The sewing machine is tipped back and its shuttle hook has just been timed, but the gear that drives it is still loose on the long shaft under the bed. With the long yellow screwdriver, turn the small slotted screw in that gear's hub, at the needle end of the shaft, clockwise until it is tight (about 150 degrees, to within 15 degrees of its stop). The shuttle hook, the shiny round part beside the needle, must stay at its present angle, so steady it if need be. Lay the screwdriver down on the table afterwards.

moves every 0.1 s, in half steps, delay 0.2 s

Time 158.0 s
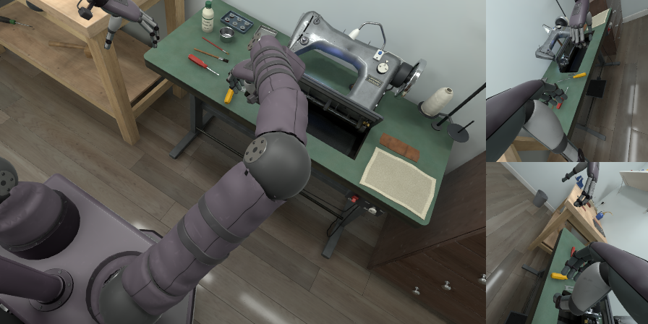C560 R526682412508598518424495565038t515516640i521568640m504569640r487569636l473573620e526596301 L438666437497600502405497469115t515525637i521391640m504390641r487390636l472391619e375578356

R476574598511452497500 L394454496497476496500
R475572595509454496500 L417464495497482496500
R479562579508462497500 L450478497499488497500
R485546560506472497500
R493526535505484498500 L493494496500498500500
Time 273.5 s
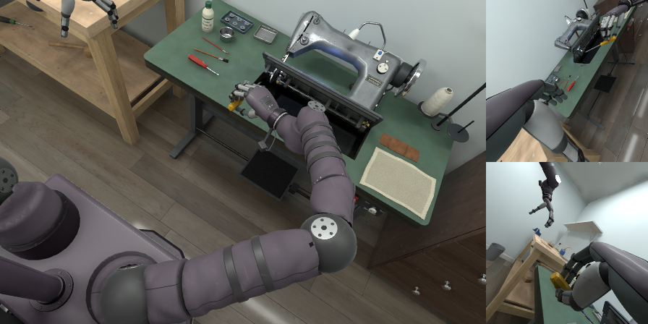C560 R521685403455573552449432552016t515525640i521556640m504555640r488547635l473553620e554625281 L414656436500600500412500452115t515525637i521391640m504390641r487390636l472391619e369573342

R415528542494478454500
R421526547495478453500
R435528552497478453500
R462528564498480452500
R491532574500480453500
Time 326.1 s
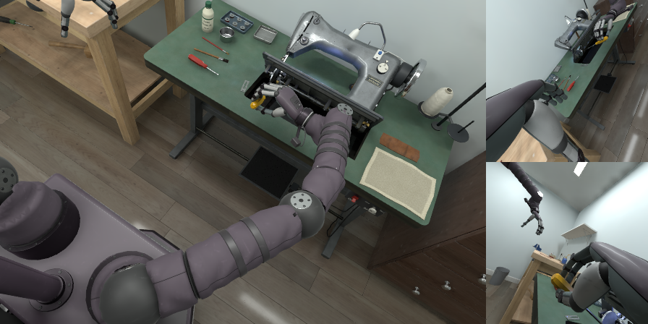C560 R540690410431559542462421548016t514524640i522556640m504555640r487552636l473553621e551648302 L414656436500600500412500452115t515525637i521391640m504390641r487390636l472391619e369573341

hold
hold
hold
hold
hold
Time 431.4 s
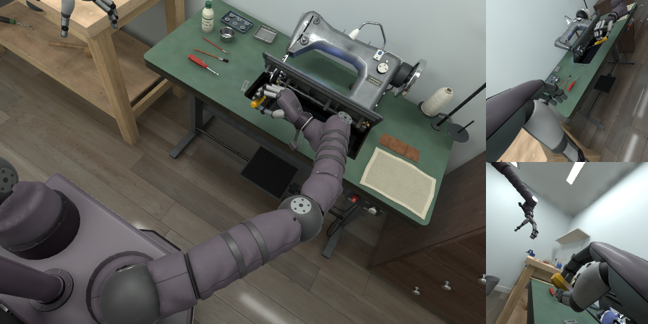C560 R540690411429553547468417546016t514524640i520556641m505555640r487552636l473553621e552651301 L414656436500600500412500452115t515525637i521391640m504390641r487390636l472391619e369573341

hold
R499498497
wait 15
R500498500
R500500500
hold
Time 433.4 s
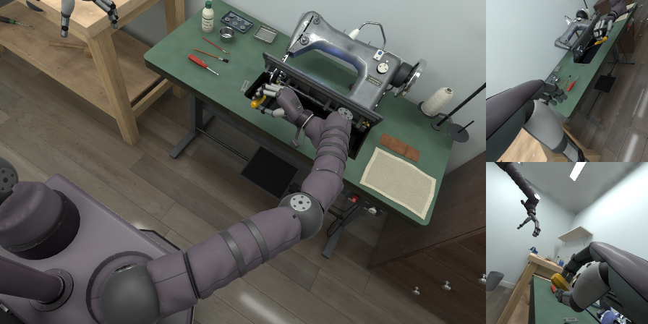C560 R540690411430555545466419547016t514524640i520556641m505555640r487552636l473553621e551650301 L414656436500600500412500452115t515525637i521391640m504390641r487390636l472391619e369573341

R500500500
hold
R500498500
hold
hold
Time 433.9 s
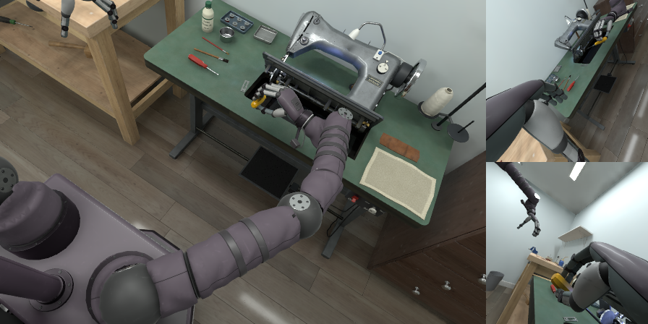C560 R540690411430555545466419547016t514524640i520556641m505555640r487552636l473553621e551651302 L414656436500600500412500452115t515525637i521391640m504390641r487390636l472391619e369573341

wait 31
R498498499
R497498501
Ri500484493m499489495r501496499
hold
hold
Ri498485493m501490495
hold
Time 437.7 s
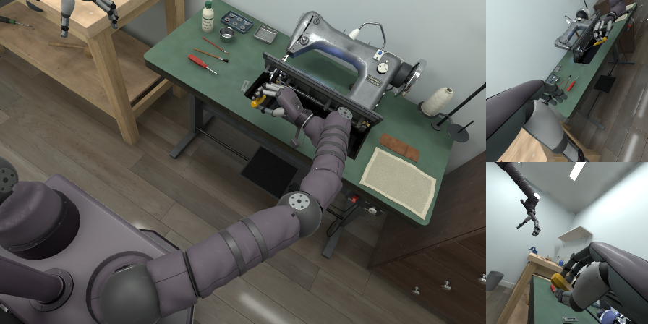C560 R540691412430555545466419547016t514524640i522556641m503555641r487552636l473553621e551651302 L414656436500600500412500452115t515525637i521391640m504390641r487390636l472391619e369573341

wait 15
R499498497
R502498496
R503496495
R503496495r501495497
hold
hold
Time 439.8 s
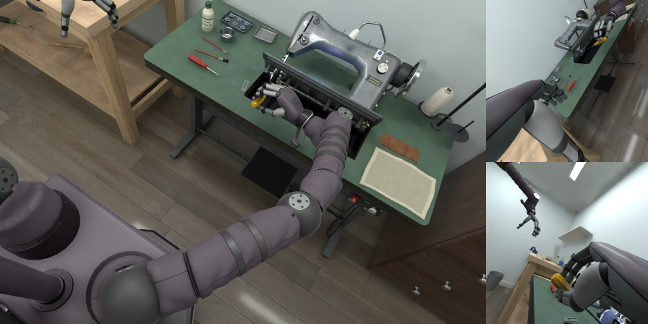C560 R540691412430555545466419547016t514525640i521556640m503555641r487552636l473553621e551651302 L414656436500600500412500452115t515525637i521391640m504390641r487390636l472391619e369573341

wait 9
Rm501489494r501496498
hold
hold
hold
hold
hold
hold
hold
R502498501
R504496502502500501500
R504496502502500505500
R504498502504502509500
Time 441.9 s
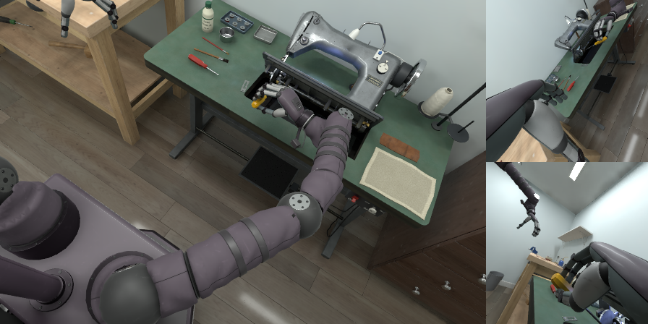C560 R541690411430555545466419547016t514525640i521556640m504555640r488552636l473553621e551651302 L414656436500600500412500452115t515525637i521391640m504390641r487390636l472391619e369573341

R502500501505504512500
R503500499505506512500t499532489r500497499
R503500499505506512500
R503502499508506511500
R503502499508506511500
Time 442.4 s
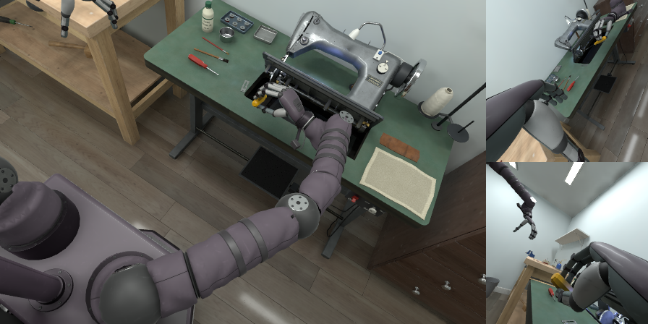C560 R541690412427549548472415545016t514525640i521556640m504555640r488552635l473553621e551654302 L414656436500600500412500452115t515525637i521391640m504390641r487390636l472391619e369573342

R503502499508506511500
R503502499504506509500
R503502499503504506500
R503502499503504504500
R503502499503502504500
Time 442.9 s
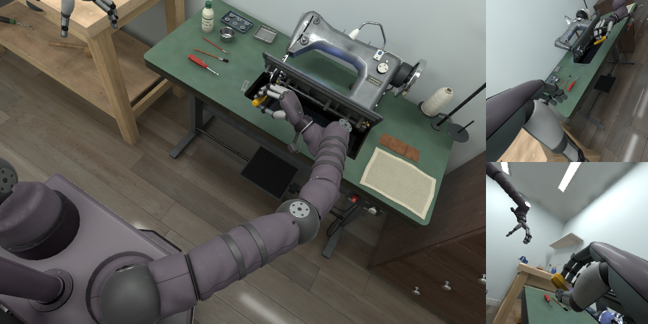C560 R541689412426542552480412543016t515525640i521556640m504555640r487552636l473553621e552657300 L414656436500600500412500452115t515525637i521391640m504390641r487390636l472391619e369573342

R502502501503502504500
R502500501503502504500
R502500501503504504500
hold
R503502499503504504500
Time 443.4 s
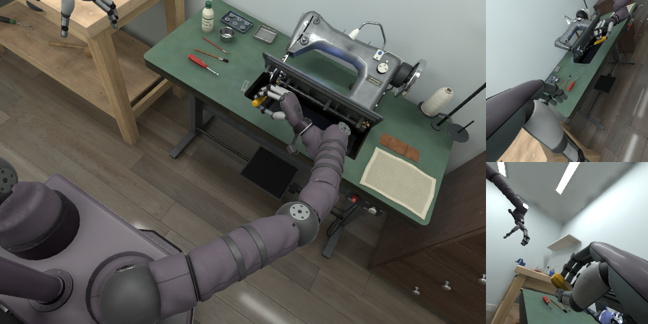C560 R541690412425539553483411541016t515525640i521556641m504555640r487552636l473553621e552659299 L414656436500600500412500452115t515525637i521391640m504390641r487390636l472391619e369573342

R503500499503502504500
R503502499503502504500
R502500501503502504500
R502502501503502504500
R503502499503504504500
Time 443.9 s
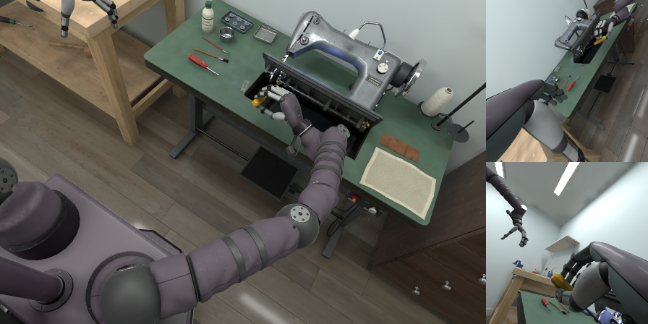C560 R541690412425537555485410540016t515525640i521557641m504556641r487552636l473553621e552660299 L414656436500600500412500452115t515525637i521391640m504390641r487390636l472391619e369573342

R503502499503504504500
R503502499503504504500
hold
R502502501503502504500
hold
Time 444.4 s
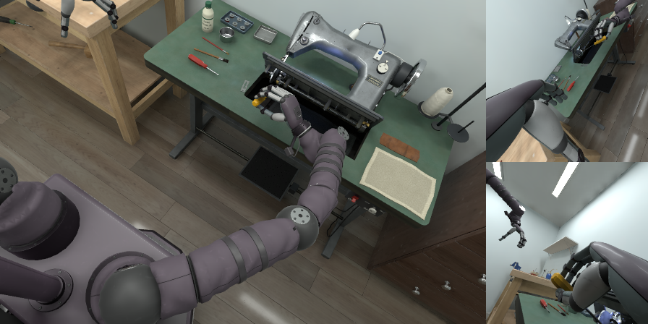C560 R541690412425535556487409539016t515525640i521557641m504556641r487553636l473553621e553661298 L414656436500600500412500452115t515525637i521391640m504390641r487390636l472391619e369573342

R502500501
hold
hold
hold
hold
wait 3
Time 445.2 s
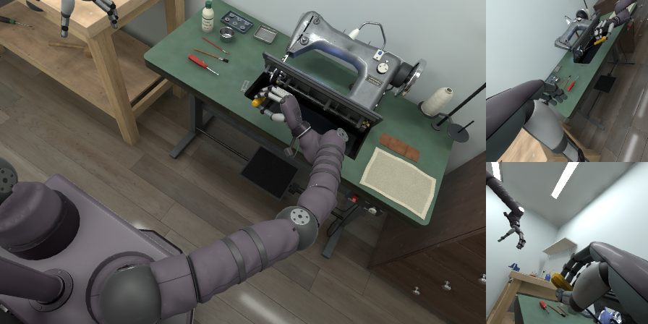C560 R541690412425533557489408539016t515525639i521557641m504556641r487553636l473553621e553662298 L414656436500600500412500452115t515525637i521391640m504390641r487390636l472391619e369573342

hold
hold
Rt498530490m500487493
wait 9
R502500501502502501500
hold
hold
R502500501501502503500
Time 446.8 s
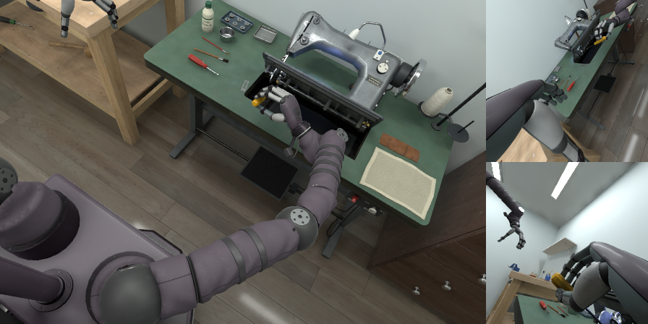C560 R541690412425533557489408538016t514525640i521557641m503556641r487553636l473553621e553662298 L414656436500600500412500452115t515525637i521391640m504390641r487390636l472391619e369573342

hold
R502500501503502504500
hold
hold
R502500501501504503500
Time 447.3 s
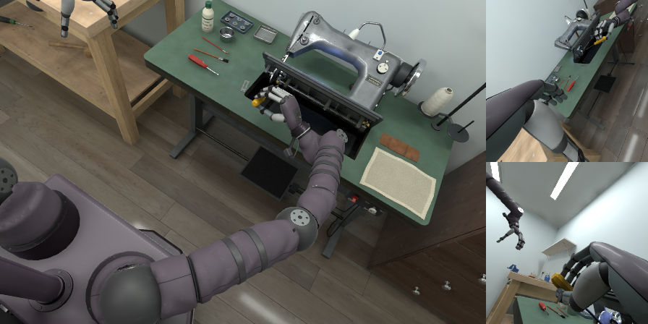C560 R541690412424531557490408538016t514525639i521557641m503556641r487553636l473553621e553663298 L414656436500600500412500452115t515525637i521391640m504390641r487390636l472391619e369573342

hold
hold
R502502501503502504500
hold
hold
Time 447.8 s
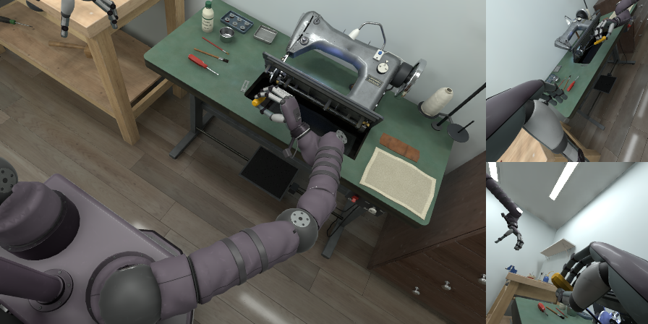C560 R541690412425530558492408537016t514525639i521557641m503556641r487553636l473553621e553663297 L414656436500600500412500452115t515525637i521391640m504390641r487390636l472391619e369573342

hold
R502500501501502503500
hold
R503502499503504504500
hold
hold
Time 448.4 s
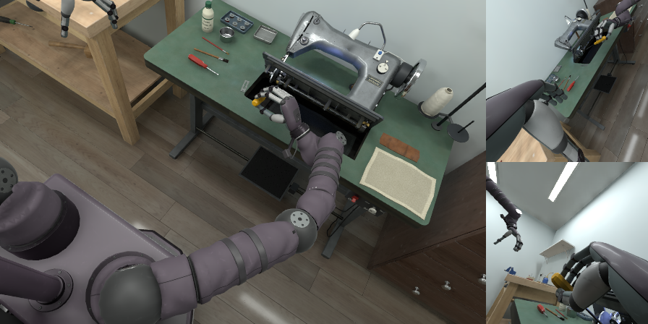C560 R541690412424529559493407536016t514525639i521557641m503556641r487553636l473553621e553664297 L414656436500600500412500452115t515525637i521391640m504390641r487390636l472391619e369573342

R502500501
R502500501503502504500
hold
hold
hold
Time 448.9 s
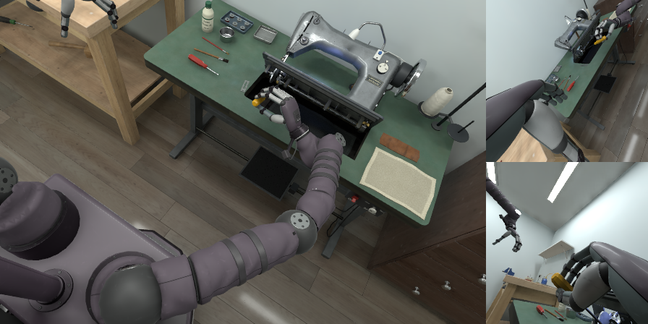C560 R541690412424527560494407536016t514525639i521557641m503556641r487553636l473553621e553664297 L414656436500600500412500452115t515525637i521391640m504390641r487390636l472391619e369573342

R502500501501502503500
R502500501503504504500
hold
hold
hold
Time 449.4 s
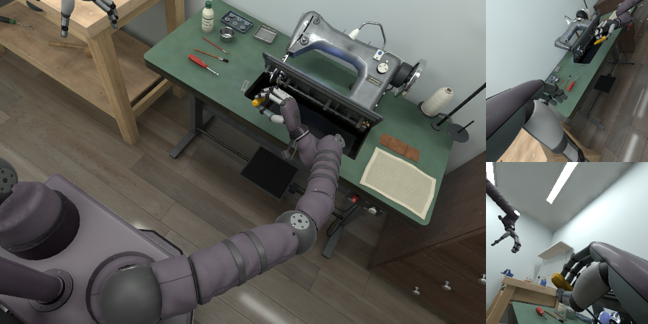C560 R541690412425526560496406535016t514525639i521557641m503556641r487553636l473553621e553665296 L414656436500600500412500452115t515525637i521391640m504390641r487390636l472391619e369573342

R502502501501502503500
R502502501503502504500
hold
hold
R502500501501502503500t497529491i499483493m502486493
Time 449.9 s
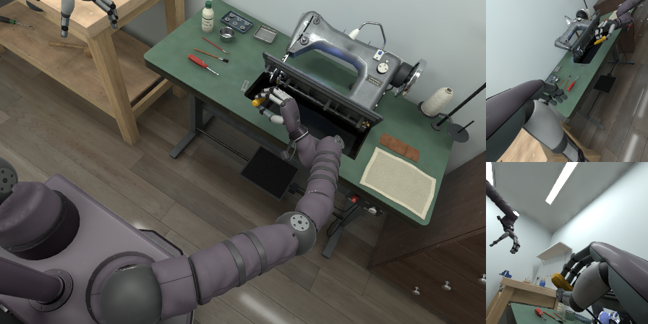C560 R541690412424524561497406534016t514525639i521557641m503556641r487553636l473553621e553666296 L414656436500600500412500452115t515525637i521391640m504390641r487390636l472391619e369573342

hold
R500500500501502503500
R499500502
hold
hold
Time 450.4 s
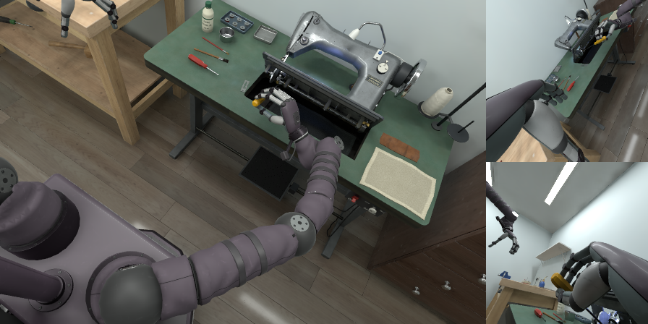C560 R541690412425524561498406534016t514525640i523557641m504556641r487553636l473553621e553667296 L414656436500600500412500452115t515525637i521391640m504390641r487390636l472391619e369573342

R502500501502502501500
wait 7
Rt498530491m501486492r501495498
hold
hold
hold
hold
hold
hold
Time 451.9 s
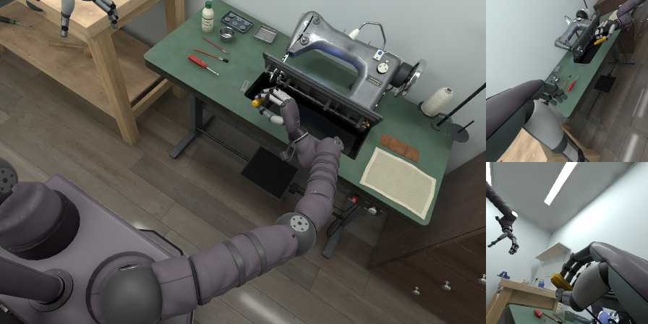C560 R541690412425523562499406534016t515525640i523557641m505556641r488553636l473553621e553667296 L414656436500600500412500452115t515525637i521391640m504390641r487390636l472391619e369573342

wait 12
Rt499530490i497483492r500495497
hold
hold
hold
Rr501496498
hold
hold
hold
hold
hold
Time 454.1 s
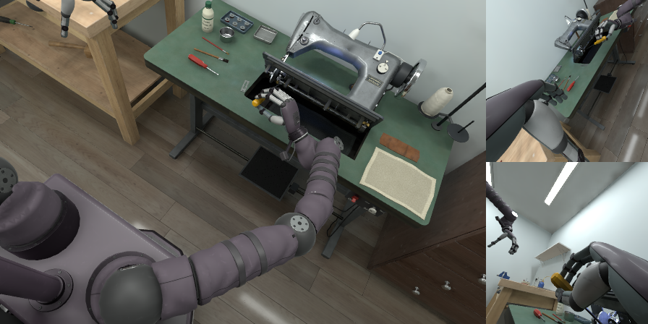C560 R541690412425523562499406533016t515525640i522557641m505556641r487552635l473553621e553667296 L414656436500600500412500452115t515525637i521391640m504390641r487390636l472391619e369573342

hold
Ri497482492r501497499
hold
Rm500485491
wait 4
R500500500501502503500
hold
hold
R502500501501502503500
hold
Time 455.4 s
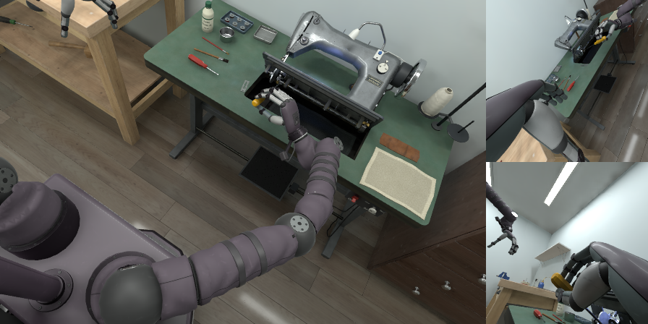C560 R541690412425522562499406533016t515525640i521557641m504556641r487553635l473553621e553667296 L414656436500600500412500452115t515525637i521391640m504390641r487390636l472391619e369573342

R502500501503502504500
hold
hold
R503502499
hold
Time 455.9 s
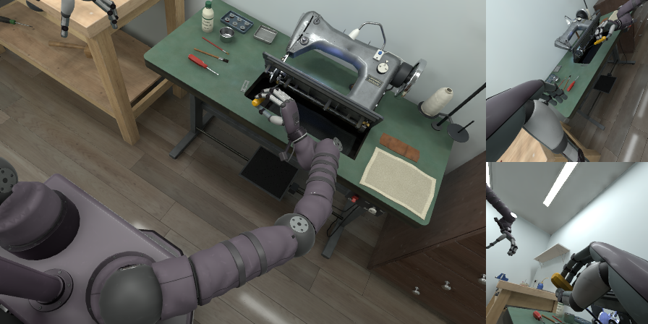C560 R541690412425521562501405532016t515525640i521557641m504556641r487553635l473553621e553668296 L414656436500600500412500452115t515525637i521391640m504390641r487390636l472391619e369573342

R503502499501502503500
hold
R502500501503504504500
hold
R500502500
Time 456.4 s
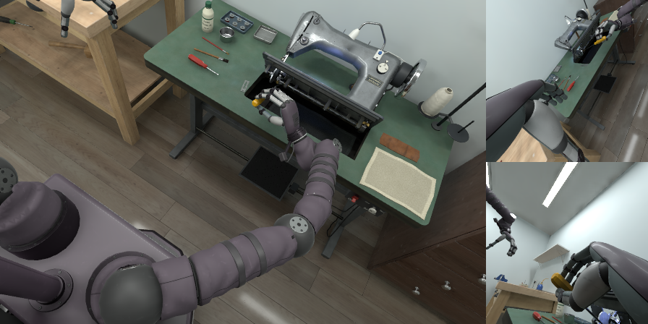C560 R541690412425520562501405532016t515525640i521557641m504556641r487553635l473553621e553668296 L414656436500600500412500452115t515525637i521391640m504390641r487390636l472391619e369573342

hold
hold
R503500499501502503500
Rt498529490i499482491r500498499
hold
hold
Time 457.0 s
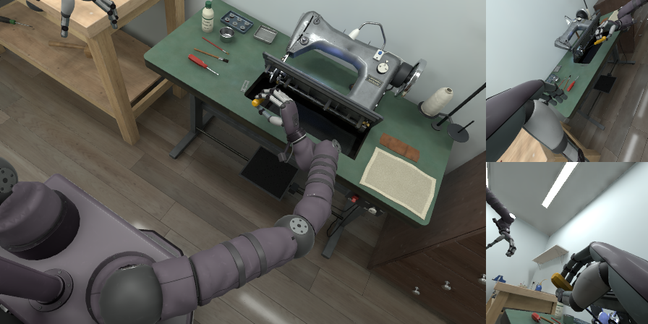C560 R541690412425519563502405531016t515525640i521557641m504556641r487553635l473553621e553669295 L414656436500600500412500452115t515525637i521391640m504390641r487390636l472391619e369573342

hold
hold
hold
hold
hold
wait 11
